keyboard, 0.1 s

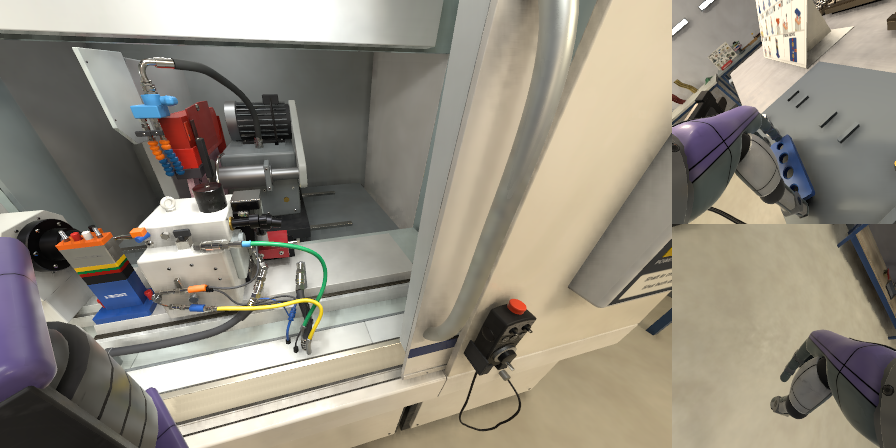R 330 817 -270, -32 88 -36, 90 39 16, 13, tips 14 27 125, 15 67 125, 6 43 74, -10 40 66. L -503 504 -327, 0 100 -2, -3 2 100, 59, tips 15 4 124, 15 -95 126, 6 -44 64, -10 -42 57. Base. Head 37 31. Camera 1457, 0 52 85, 100 0 0

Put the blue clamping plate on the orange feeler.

R> x1 L> a2 r19 w6 e1 x15 middle 0 -1 -1
